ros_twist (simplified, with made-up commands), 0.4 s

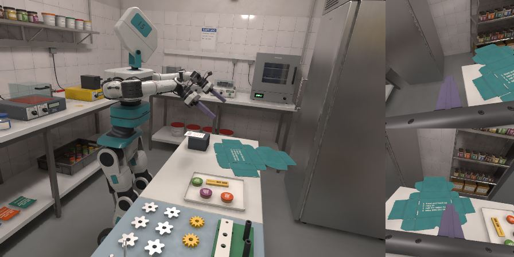R 597 -170 232, 82 0 -57, 0 -100 0, 0. L 617 241 242, 82 8 -57, 4 -100 -7, 0. Base. Camera 727 -1357 566, -18 93 -33, 97 22 7

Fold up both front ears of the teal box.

right_twist: {linear: {x: 0.000, y: 0.000, z: 0.000}, angular: {x: 0.00, y: 0.00, z: 0.00}}
right_gripper: {position: 0.000}
left_twist: {linear: {x: 0.000, y: 0.000, z: 0.000}, angular: {x: 0.00, y: 0.00, z: 0.00}}
left_gripper: {position: 0.000}
cmd_vel: {linear: {x: 0.183, y: 0.001}, angular: {z: 0.038}}
